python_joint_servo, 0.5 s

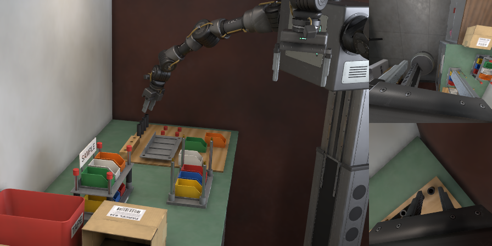R joints 59 62 -118 38 -25 11 -34, 425 -814 104, 20 -31 -93, -84 -54 0, 38. L joints 152 49 -133 125 -76 35 -155, 400 369 546, 0 0 -100, 76 -65 0, 110. Torso joints 918. Base. Camera 1140 1410 840, -36 -87 -33, -93 37 4
right.servo_j([1.031, 1.081, -2.061, 0.664, -0.429, 0.194, -0.587])
right.gripper.move(0.038)
left.servo_j([2.650, 0.855, -2.330, 2.178, -1.327, 0.604, -2.710])
left.gripper.move(0.110)
torso.move(0.918)
base.move(0.000, 0.000, 0.000)

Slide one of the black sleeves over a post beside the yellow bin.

right.servo_j([0.910, 0.978, -2.046, 0.473, -0.367, 0.286, -0.550])
left.servo_j([2.652, 0.856, -2.330, 2.180, -1.327, 0.604, -2.709])
